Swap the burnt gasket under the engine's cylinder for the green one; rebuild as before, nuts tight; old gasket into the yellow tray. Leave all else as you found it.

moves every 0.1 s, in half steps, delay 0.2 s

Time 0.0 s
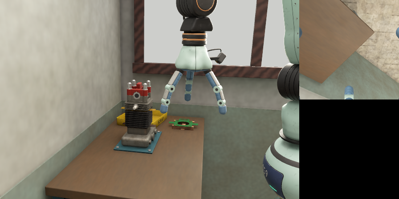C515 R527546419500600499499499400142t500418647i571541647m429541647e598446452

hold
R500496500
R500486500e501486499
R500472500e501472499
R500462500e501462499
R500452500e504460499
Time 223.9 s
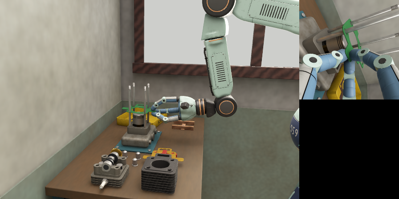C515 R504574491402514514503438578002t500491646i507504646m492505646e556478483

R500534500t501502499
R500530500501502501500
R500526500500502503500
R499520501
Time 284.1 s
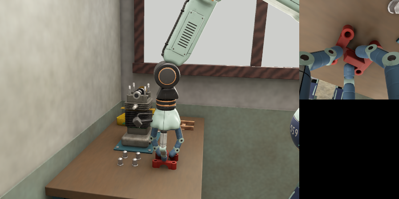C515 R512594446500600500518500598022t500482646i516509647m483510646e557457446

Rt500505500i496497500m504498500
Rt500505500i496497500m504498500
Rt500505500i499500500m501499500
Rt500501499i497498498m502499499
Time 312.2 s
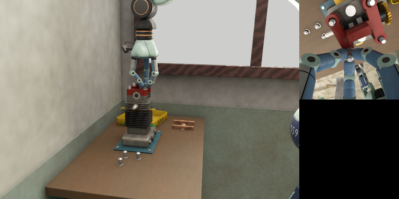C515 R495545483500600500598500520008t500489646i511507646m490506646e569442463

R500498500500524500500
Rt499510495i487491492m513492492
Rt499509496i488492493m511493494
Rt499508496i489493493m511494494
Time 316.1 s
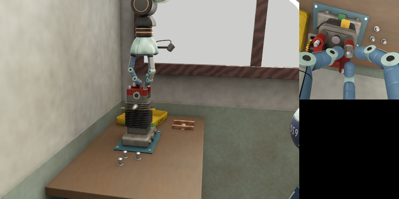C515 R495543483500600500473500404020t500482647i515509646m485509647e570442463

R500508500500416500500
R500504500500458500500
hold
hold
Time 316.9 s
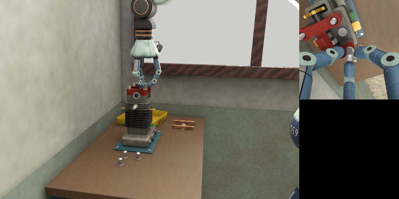C515 R495545483500600500543500410016t500485647i514509647m486508647e569442463

Ri499499499m505498500
Rt500504498i496497498m503498498
Rt500510495i490494494m509495494
Rt500512494i487493492m511494492
R500500500500504500500t500511495
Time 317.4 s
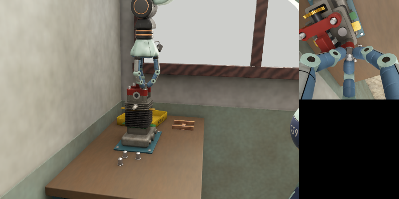C515 R495545483500600500543500410010t500487647i513507647m490506647e569442463

R500500500500520500500i488493493
R500500500500540500500
R501500499500570500500
R501498499501598501500
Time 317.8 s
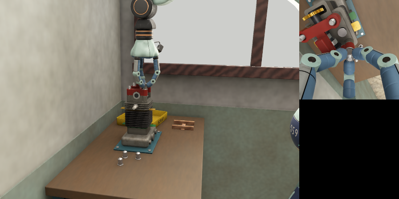C515 R495545483500600500533500406009t500488647i512507646m490506646e569442463

R500500500501608501500t500511495i487492493m512493493
R500500497500612500500t500513494i485491492m514492492
R500498497500612500500t500514493i484490490m515491491
R499500499500612500500
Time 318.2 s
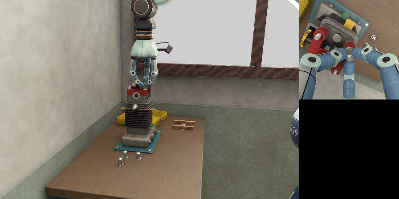C515 R495545483500600500462500408009t500488647i511507646m490506646e569442463

R499500499501608501500i485491490
R499500499501612501500
R499500499501612501500
R499500499501610501500i486493492
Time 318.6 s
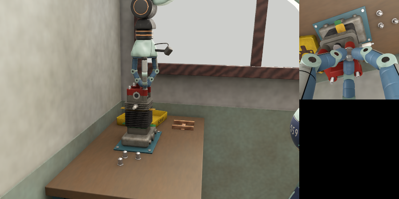C515 R495545483500600500406500467005t500489647i510505645m491504646e569442463

R499500499500610500500
R499500499500612500500
R499500499501612501500
R497500497501612501500
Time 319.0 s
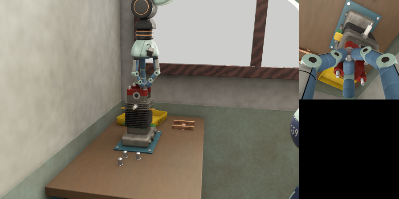C515 R495545483501600500413500549008t500488647i511506646m490506646e569442463

R497500497501610501500m515490490
R497500500501612501500
R497500500501612501500
R497500500501610501500
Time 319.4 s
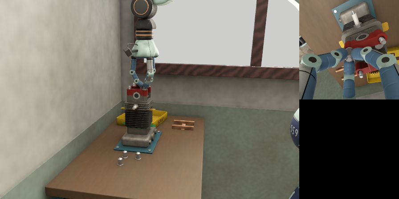C515 R495545483500600500479500598008t500489647i511506646m490506646e569442463

R497500500501610501500i485491490m515491490
R497500500501610501500
R500500500501614501500
R500500500501614501500
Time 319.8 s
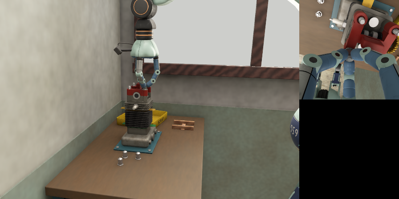C515 R495545483500600500558500581006t500490646i510506646m490506646e569442463

R499500501501610501500
R499500501500602500500t500510495i487495493m510491493
R500500500500564500500
Ri486495493
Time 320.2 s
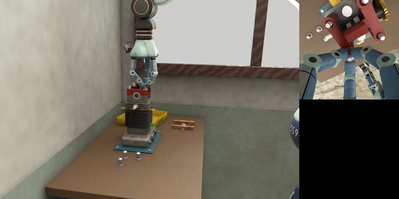C515 R495545483500600500599500511008t500489647i512505646m491507646e569442463

hold
R500502500501500499500m511490493
Rt500512494i484493491m513489491
Rt500510495i485494493m511490493
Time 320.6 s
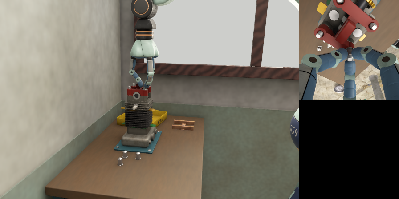C515 R495545483500600500600500492008t500489647i512506646m490507646e569442463

Rt500508496i488495494m509492494
Rt500503498i496498498m503497498
Rt500499500i501500500m499501500
Rt500497500i503502500m497502500
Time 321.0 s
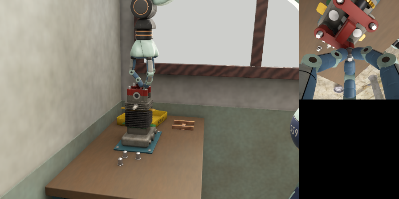C515 R495545483500600500600500492010t500488647i512506647m490507646e569442463

Rt500495500i504503500m496503500
Rt500494500i504503500m495502500
Rt500496500i502502500m497501500
Rm498500500
R500498500500498500500i499500500
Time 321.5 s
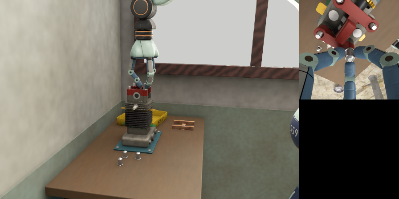C515 R495545483500600500600500491020t500483647i516509647m485510646e569442463

R500496500500486500500m500499500
R500494500500468500500
R500492500499434499500
R500490500497404500500
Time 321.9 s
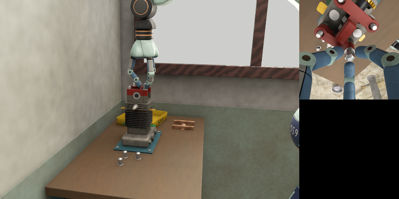C515 R495545483500600501600500499021t500482647i516509647m484509646e569442463

R500492500497392500500
R500496500500390500500
R500500500500388500500
R500500500499390499500
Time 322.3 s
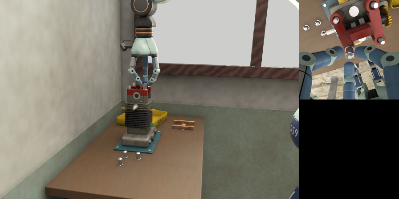C515 R495543483500600500575500566020t500482647i516509647m485509646e570441463

R500500500499388499500
R500500500499390499500
R500500500499386499500
R500500500499388499500
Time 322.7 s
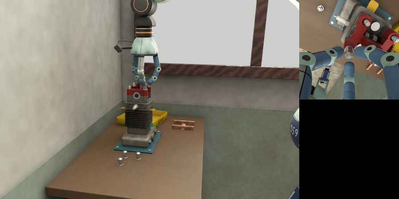C515 R495543483500600500501500600020t500482647i516509647m485509646e570442463

R500500500499388499500
R500500500497388500500
R500500500497390500500
R500500500500388500500
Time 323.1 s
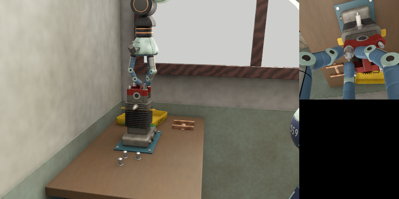C515 R495543483500600500432500574020t500482647i516509647m485509646e570442463

R500500500500386500500
R500500500499388499500
R500500500499390499500
R500500500499388499500
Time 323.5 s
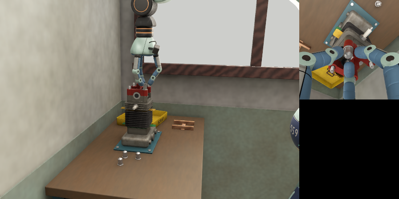C515 R495543483500600500401500487020t500482647i516509647m485509646e570441463

R500500500500390500500
R500500500500388500500
R500502500499388499500
R500506500499386499500
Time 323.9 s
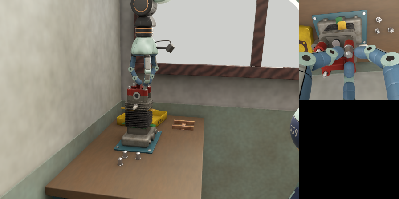C515 R495543483500600500443500418020t500482647i516509647m485509646e570441463

R500510500499388499500
R500510500500396500500
R500506500500436500500
R500502500500478500500
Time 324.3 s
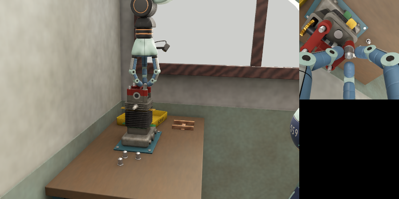C515 R495545483500600500525500403020t500482647i516509647m485509646e569442463

hold
hold
Rt500506500i496497500m504498500
hold
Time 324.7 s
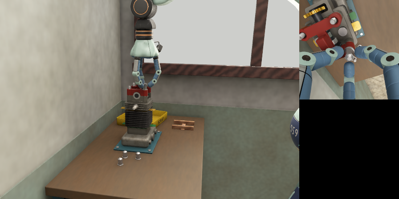C515 R495545483500600500543500410020t500482647i516509647m485509646e569442463

Rt500506500i495497500m504498500
Rt500504500i497499500m504497500
Rt500500499i500500499m504497500
Rt500500499i500500499m502499500
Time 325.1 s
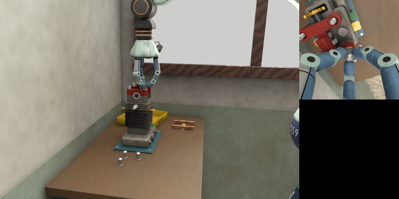C515 R495545483500600500543500409012t500487648i513507648m488507647e569442463

Rt500510495i488493493m509495494
Rt500517492i480488488m516491489
R500500500500504500500t500518491i479488487m517490488
R500500500500518500500
R500500500500536500500t500516492i481488488
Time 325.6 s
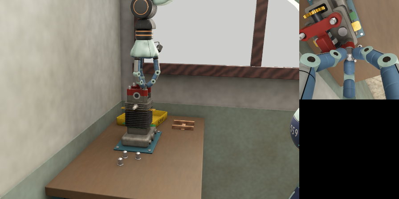C515 R495545483500600500542500409008t500488646i511507646m490506646e569442463

R500498500500562500500
R500500500501586501500
R501500499501598501500t500517491i480487487m518489487
R500498497500600500500t500517490i478487485m519489486
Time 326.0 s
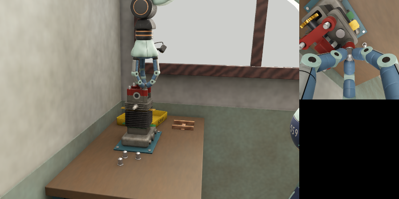C515 R495545483500600500507500400005t500490646i510506646m492505645e569442463

R499500499500602500500t500520488i476486483m522487484
R500500500501602501500t500521487i475486482m523487483
R500500497501600501500i472488481m521484483
R502500496500594500500i470491481m518482484
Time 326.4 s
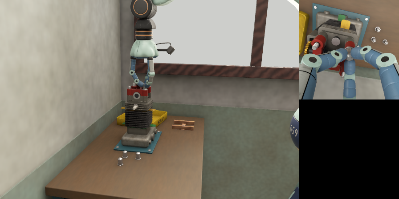C515 R494545484500600500436500423007t500489647i513503646m493508645e569442463

R502500493500560500500i467495480m515480485
Rt501522487i466497480m512477485
Rt501522487i467498481m512475485
Rt501522487i470500483m514473483
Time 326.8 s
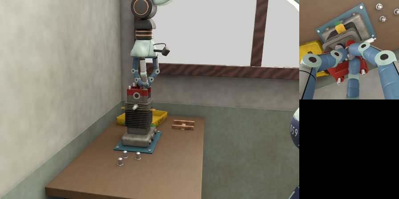C515 R495545483500600501406500467008t500489647i513499645m497512645e569442463

Rt501517490i478497487m514480486
Rt500506497i492499497m505493497
Rt500499500i501501500m499501500
Rt500497500i502502500m497502500
Rt500496500i503503500m495503500
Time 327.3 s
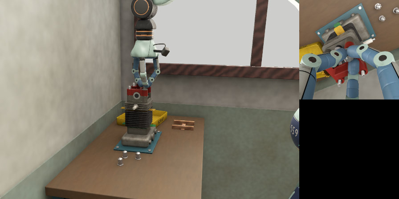C515 R495545483500600501405500468009t500487647i513498646m495512645e569442463

Rt500493499i505507500m490501501
R500500500t500493499i506509500m491498501
Rt500497499i502508501m493497501
Rm496498501
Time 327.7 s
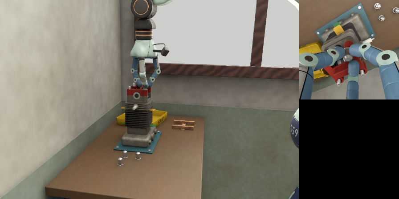C515 R494545483500600501405500467020t500481647i517503646m489514646e569442463

R501494501t500501500i499503501m496498501
R501488501i499501500m496498501
R500482500m496497501
R499474501
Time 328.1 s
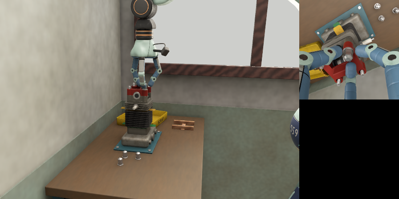C515 R495544483500600500406500467024t500480646i518509647m485512646e570442463

R497464497m499500500
R494458487m501501500
R482470462
R469486439
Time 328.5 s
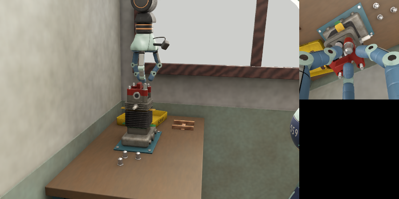C515 R494538483500600501406500467025t500480646i518510646m482509647e571439462

R462498424
R457502415
R457510413
R461524417
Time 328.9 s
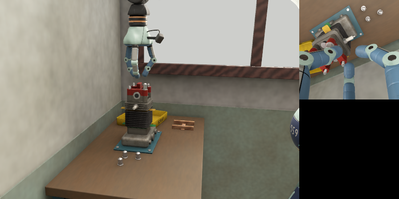C515 R487535468500600501406500467025t500480646i518510646m483510647e567443455

R464546427
R469566442
R480582459
R490590477
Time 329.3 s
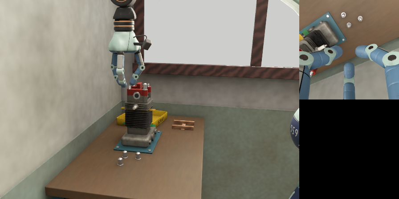C515 R479542451500600501406501467025t500480646i518510646m483510647e560452448

R496596490
R499598496
R500596500
R500590500
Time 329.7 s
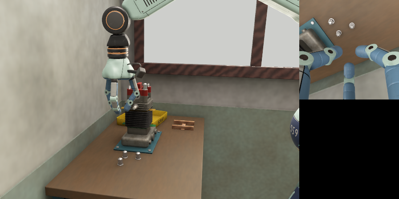C515 R477563447501600500406501467024t500480646i518510646m483510647e554463446

R500582500
R500570500
R501556501
R501540501
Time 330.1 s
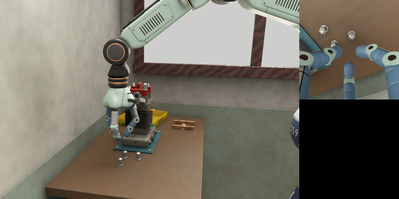C515 R477582446500600500406501467024t500480646i518510646m483510647e550474446

R500520500
hold
R500500500
hold
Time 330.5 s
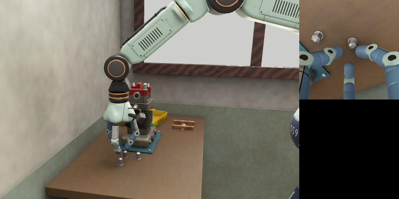C515 R477589447500600500405500467024t500480646i518510646m483510647e549478446

R500502500500504500500
R499510496500528500500
R499522493500550500500
R499528493500554500500
R499530493501544501500
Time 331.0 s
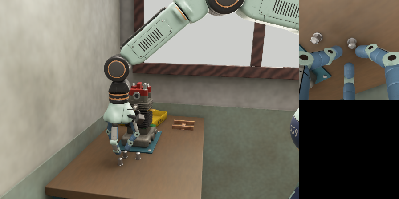C515 R477591446500600500402500481024t500480646i518510646m483510647e548480446

R499526496501526501500
R500520497
R500510500
hold
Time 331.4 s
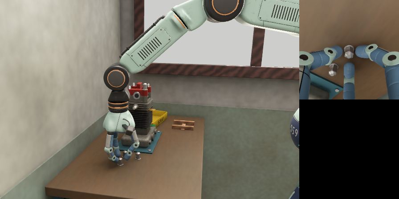C515 R477597445500600501400500509024t500480646i518510646m483510647e547484445

hold
hold
Rt500504500i496498500m505497500
hold
Rt500504500i496498500
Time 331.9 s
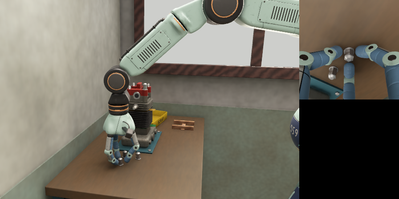C515 R477598445500600501400500508023t500480646i517509646m483510647e547484445

Rt500504500i496498500m505497500
Rt500504500i496498500m505497500
Rt500504500i496498500m505497500
Rt500502499i497498498m504498498
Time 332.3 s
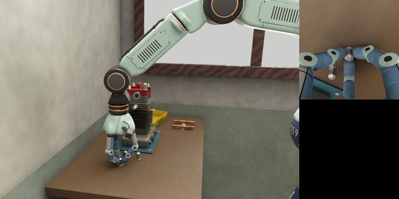C515 R477597445500600501400500508013t500485647i513507647m488507647e547484445

Rt500505497i492495495m508495494
Rt500509495i487493492m513493491
Rt500510494i487493492m514493491
R500498500t500510495i488493493
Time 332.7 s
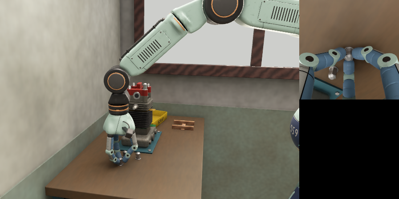C515 R477598445500600501400500508010t500486646i511506646m490505646e547484445

R500494500
R500486500t500509496i489492493
R500480500
R500472500
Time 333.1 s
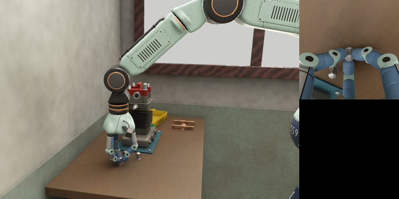C515 R477596445500600501400500508009t500487646i511506646m490505646e548483445

R500466500
R500468500
hold
R500498500
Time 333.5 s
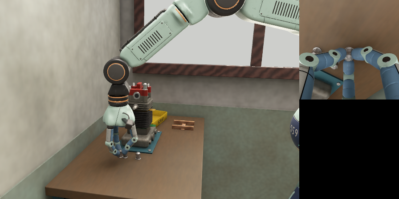C515 R477589445500600501400500508009t500487646i511506646m490505646e549478445

hold
hold
R500470500
R500438500m513495492
R500418500
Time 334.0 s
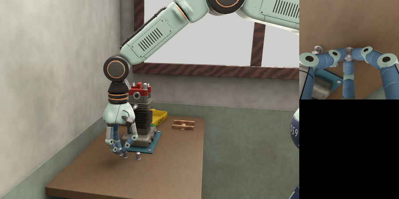C515 R477589445500600501400500508009t500487646i511506646m490505646e549476445

R500410500
R500404500499494499500
R500402500499482499500
R499410501499450499500i490492493m513495493
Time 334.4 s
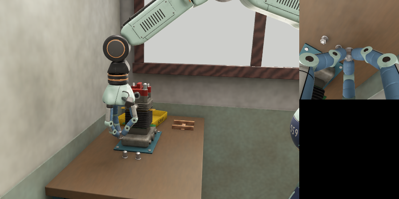C515 R477570445500600500400500508009t500487646i511506646m490505646e554464446

R500418503499416499500
R501422510500400500500
R500422518500398500500
R502430533500400497500
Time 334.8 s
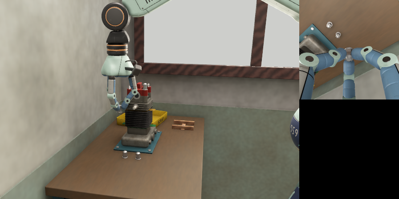C515 R477550445500600500408500462009t500487646i511506645m490506646e559455446

R504438547500396497500
R507458561499398499500
R507474571499398499500
R509488576499398499500
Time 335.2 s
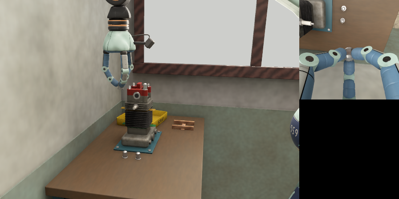C515 R477535454500600500461500408009t500487646i511506645m490506646e562450451

R510496580500398500500
R510500580500398500500
R510504580500398500500
R508516568500412500500
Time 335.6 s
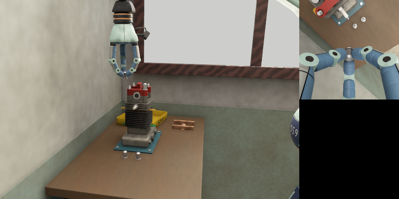C515 R479533471500600500536500407009t500487646i511506645m490506646e563449459

R505528554500428500500
R502530533500458500500
R502528517
R503518506
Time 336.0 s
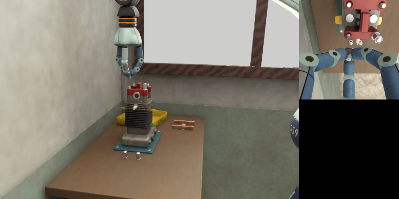C515 R481537485500600499583500444009t500487646i511506645m490506646e562452464

hold
hold
R499504499
R499508499
